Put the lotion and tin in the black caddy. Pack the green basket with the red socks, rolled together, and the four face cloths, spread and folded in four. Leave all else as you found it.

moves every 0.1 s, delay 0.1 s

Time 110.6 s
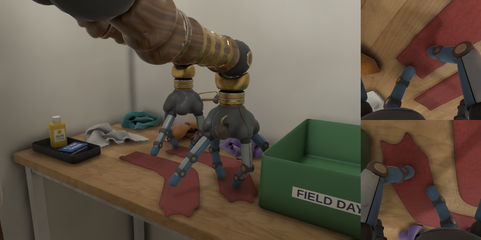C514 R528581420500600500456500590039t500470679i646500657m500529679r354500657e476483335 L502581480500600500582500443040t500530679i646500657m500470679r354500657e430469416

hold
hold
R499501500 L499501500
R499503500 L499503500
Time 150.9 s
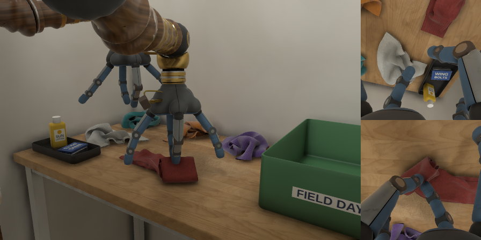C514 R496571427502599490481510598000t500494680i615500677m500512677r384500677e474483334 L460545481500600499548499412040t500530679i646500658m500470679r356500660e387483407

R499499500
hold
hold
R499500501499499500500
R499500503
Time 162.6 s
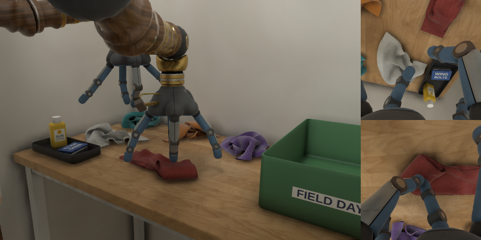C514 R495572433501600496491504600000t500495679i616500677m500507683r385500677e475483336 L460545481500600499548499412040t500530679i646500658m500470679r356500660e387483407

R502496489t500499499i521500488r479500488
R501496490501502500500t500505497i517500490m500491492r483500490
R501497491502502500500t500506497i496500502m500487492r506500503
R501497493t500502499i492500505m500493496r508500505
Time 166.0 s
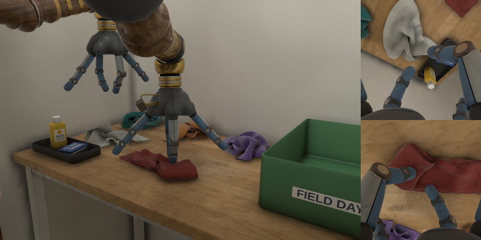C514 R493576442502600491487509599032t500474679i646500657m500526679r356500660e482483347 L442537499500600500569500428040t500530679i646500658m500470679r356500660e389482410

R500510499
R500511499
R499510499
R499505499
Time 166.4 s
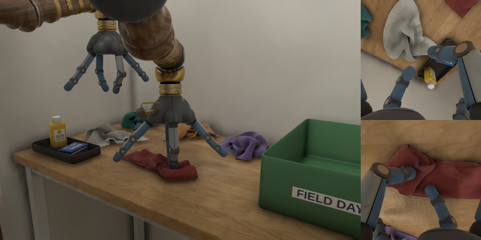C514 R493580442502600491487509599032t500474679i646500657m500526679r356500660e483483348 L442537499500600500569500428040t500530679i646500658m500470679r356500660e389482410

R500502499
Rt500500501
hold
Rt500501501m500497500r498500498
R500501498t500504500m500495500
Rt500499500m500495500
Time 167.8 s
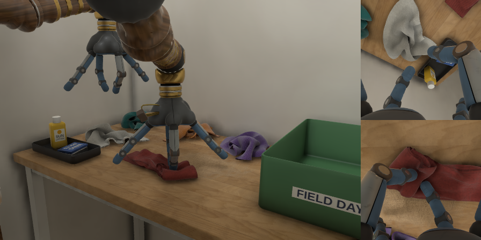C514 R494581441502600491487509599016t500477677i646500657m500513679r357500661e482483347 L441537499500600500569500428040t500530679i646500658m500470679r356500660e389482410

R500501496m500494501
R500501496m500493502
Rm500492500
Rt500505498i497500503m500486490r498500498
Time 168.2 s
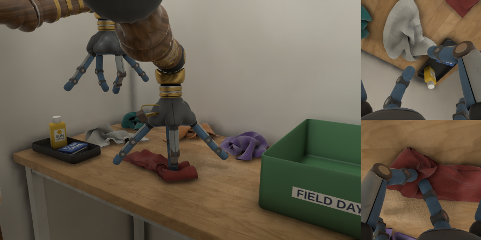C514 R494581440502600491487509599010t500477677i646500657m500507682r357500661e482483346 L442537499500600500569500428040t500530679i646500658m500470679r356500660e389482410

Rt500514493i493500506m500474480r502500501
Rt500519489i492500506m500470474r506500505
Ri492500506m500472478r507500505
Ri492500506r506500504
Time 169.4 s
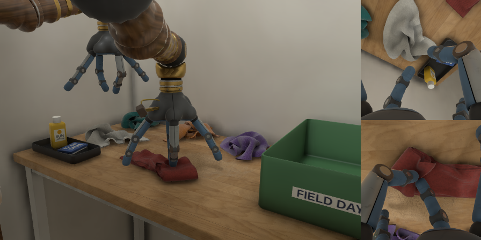C514 R494576438501600493488507599000t500480676i618500676m500500677r377500674e479483342 L442537499500600500569500428040t500530679i646500658m500470679r356500660e389482410

R500494497
hold
Rr503500501
hold
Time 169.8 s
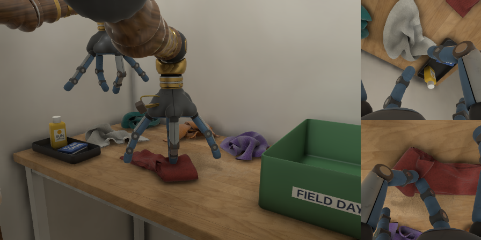C514 R494575437501600494488506599000t500480676i616500677m500500677r381500676e478483340 L442537499500600500569500428040t500530679i646500658m500470679r356500660e389482410

Rr503500501
R499499499501500500500
R500498497
R501497495501501500500
R501496492501502500500
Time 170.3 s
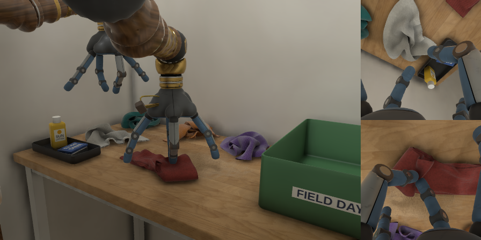C514 R494574437501600495488505599000t500480676i616500677m500500677r385500677e478483340 L442537499500600500569500428040t500530679i646500658m500470679r356500660e389482410

R501496489501502500500
R502495488502502500500
R502494487502502500500
R502494487502502500500
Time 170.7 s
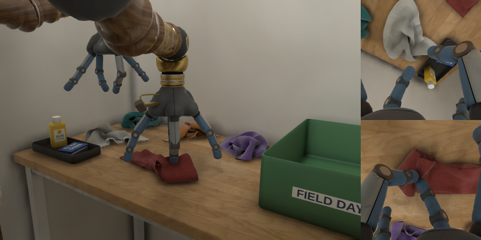C514 R495572433500600497492503600000t500480676i616500677m500500677r385500677e474483335 L442537499500600500569500428040t500530679i646500658m500470679r356500660e389482410

R502495487502503500500
R503497487502503500500e487498489
R502499487502502500500
R502501487502502499500
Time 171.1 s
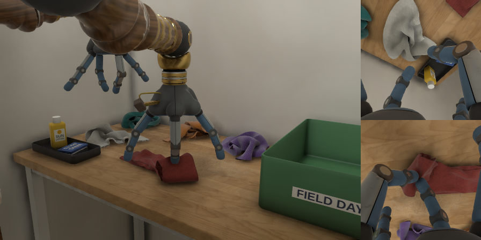C514 R496570428500600500495500600000t500480676i616500677m500500677r385500677e469482329 L442537499500600500569500428040t500530679i646500658m500470679r356500660e389482410

R502503486503502499500
R502503486503502500500
R502503486503502500500
R502504486503502500500m500472477
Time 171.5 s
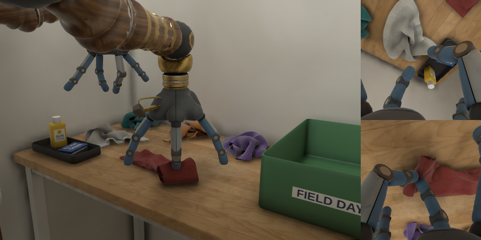C514 R497571422500600504498496600000t500480676i616500677m500500677r385500677e464481323 L442537499500600500569500428040t500530679i646500658m500470679r356500660e389482410

R502504486503502500500
R502505487502502499500
R501506489502502499500
R501508490503502500500
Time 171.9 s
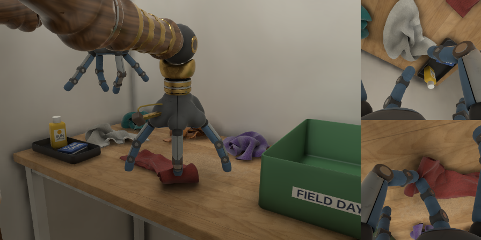C514 R498573417500600508501492600000t500480676i616500677m500500677r385500677e459479317 L442537498500600500569500428040t500530679i646500658m500470679r356500660e389482410

R500510490503501500500
R500510491
R500508493502501499500
R500506494
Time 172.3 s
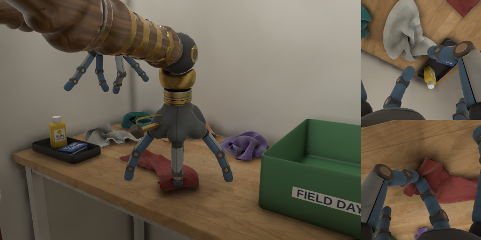C514 R498578413501599511503489599000t500480676i616500677m500500677r385500677e456478314 L442537499500600500569500428040t500530679i646500658m500470679r356500660e389482410

R500504495502500500500
hold
R499500499
hold
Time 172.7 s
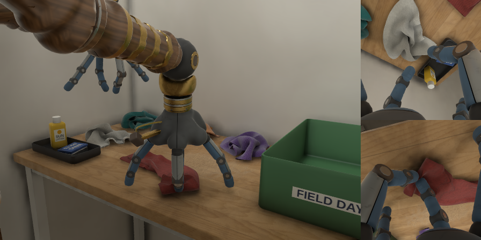C514 R498580411501599514504486599000t500481676i616500677m500500677r385500677e455477312 L442537499500600500569500428040t500530679i646500658m500470679r356500660e389482410

hold
R500500498t500516491m500473478r499500500
R500500496t500511494i507500497m500484486r492500496
R499499496t500502500i517500491m500507497r483500491
R499499496t500494503i522500487m500524504r478500486
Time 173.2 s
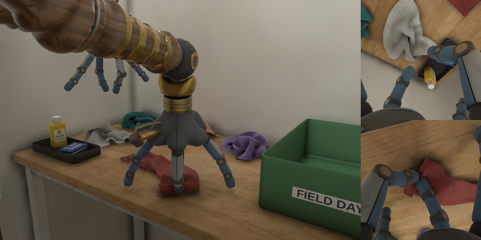C514 R498580411501599514504486599000t500482675i620500675m500501677r380500675e455477312 L442537499500600500569500428040t500530679i646500658m500470679r356500660e389482410

R500499496t500491504m500525502r480500486
R500500497i515500489m500521503r485500489
R500500497m500509501
R500499496m500502501e504500497
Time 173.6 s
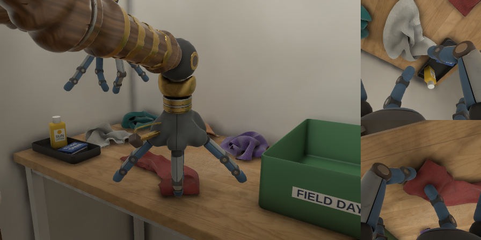C514 R498580410501599514504486599032t500474679i642500661m500525678r356500659e454477311 L442537498500600500569500428040t500530679i646500658m500470679r356500660e389482410

R499499496
R499500496t500501500
hold
hold
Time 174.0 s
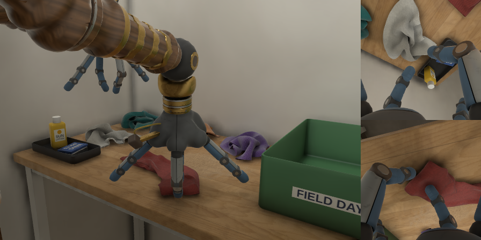C514 R498580408501599514504486599032t500474679i646500658m500526679r354500658e455476310 L442537498500600500569500428040t500530679i646500658m500470679r356500660e389482410

hold
R500496499
R500492499
R500488499
R500486499
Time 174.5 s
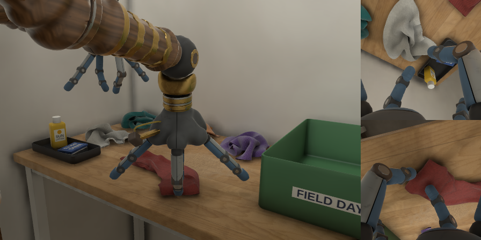C514 R498578408501599514504486599032t500474679i646500658m500526679r354500658e454476309 L442538499500600500569500428040t500530679i646500658m500470679r356500660e389482410

R500484502498500500500
R500484506497500500500
R500486511495500500500
R500488514494500501500
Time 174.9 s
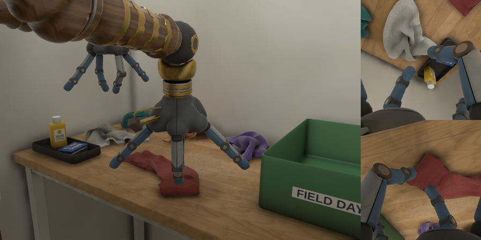C514 R498571409501599512504488599032t500475679i646500658m500526679r354500658e455476309 L442537498500600500569501428040t500530679i646500658m500470679r356500660e389482410

R501489515494500501500
R500491513494500500500
R500493510495500500500
R500495507497500501500 L499499499
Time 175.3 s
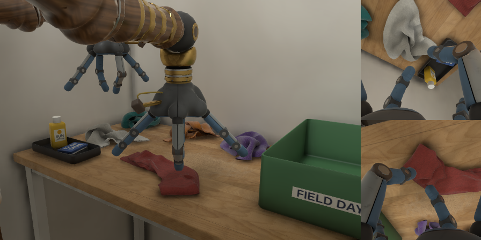C514 R498567415501600503504497600032t500475679i646500658m500526679r354500658e461479317 L442538499500600500569501428040t500530679i646500658m500470679r356500660e389482410

R500497503
hold
R499499499500500500500
R500499499
R500500499
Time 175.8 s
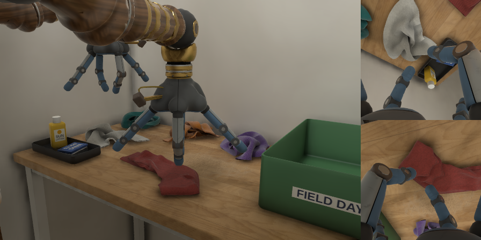C514 R498565417500600500504500600032t500475679i646500658m500526679r354500658e463480320 L441537499500600500569501428040t500530679i646500658m500470679r356500660e389482410

R500502501
R500504503499500500500
R500506506498500500500
R500508508498500500500
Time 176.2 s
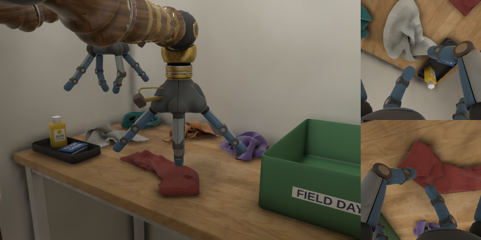C514 R498567418500600499504501600032t500475679i646500658m500526679r354500658e464481322 L441537499500600500569501428040t500530679i646500658m500470679r356500660e389482410

R500509509498500500500
R501510510498500500500
R500511511497500500500
R500511511
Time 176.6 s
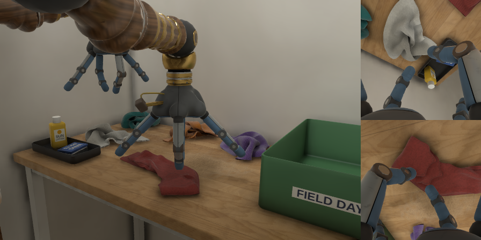C514 R499571422500600495504505600032t500475679i646500658m500526679r354500658e469482328 L442537499500600500569501428040t500530679i646500658m500470679r356500660e389482410

R500511508498500500500
R500512504
R500512502
R499512500
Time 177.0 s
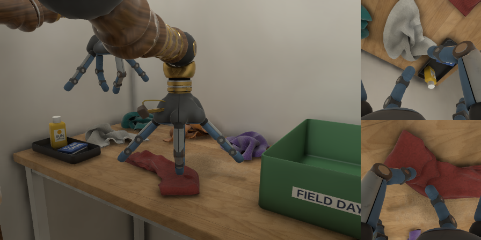C514 R499576427501600492504508600032t500475679i646500658m500526679r354500658e473483334 L442538499500600500569501428040t500530679i646500658m500470679r356500660e389482410

R500509499
R500506499
R500503500
hold
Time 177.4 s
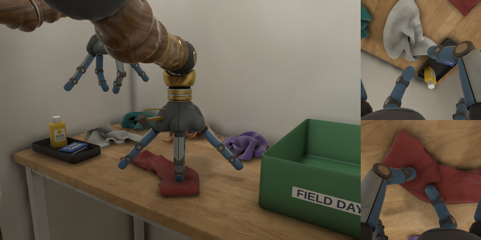C514 R499581427500600492504508600032t500475679i646500658m500526679r354500658e474483335 L441537499500600500569501428040t500530679i646500658m500470679r356500660e389482410

hold
R500499498t500503500m500497500
R500499497t500505500m500495500
R500500496t500505500m500495500
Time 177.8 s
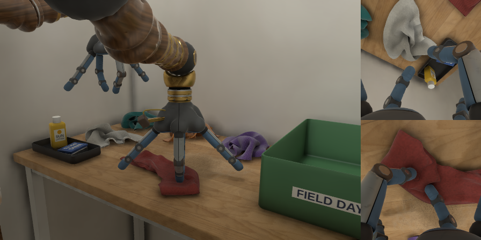C514 R499581426500600492504508600029t500476679i646500658m500524679r354500658e474483335 L441538499500600500569500428040t500530679i646500658m500470679r356500660e389482410

R499500496t500505500m500494500
R499500497t500505500m500494500
R500500497t500505500m500494500
R500499496t500506500m500494500
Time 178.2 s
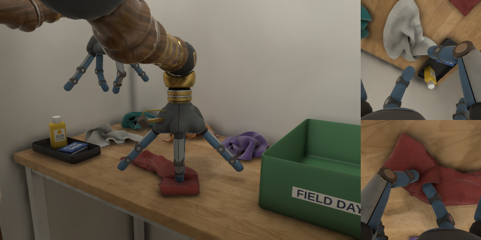C514 R499581425500600492504508600016t500482679i646500658m500518680r354500658e473483334 L441537499500600500569500428040t500530679i646500658m500470679r356500660e389482410

R499499496t500506499m500493499
R499500497t500506499m500493499
R500500497t500506500m500493499
R500500497t500505500m500493499
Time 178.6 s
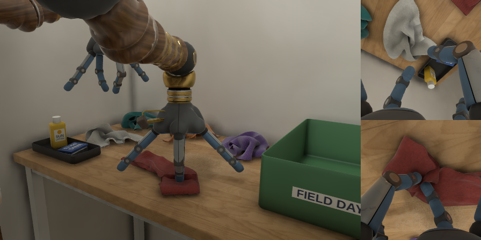C514 R499581424500600492504508600004t500489679i646500658m500512680r354500658e473483333 L441537499500600500569500428040t500530679i646500658m500470679r356500660e389482410

R500500497t500506499m500491500
Rt500506499m500493498
R499500498t500513493i497500502m500481488r502500501
Rt500522486i494500505m500467478r505500505
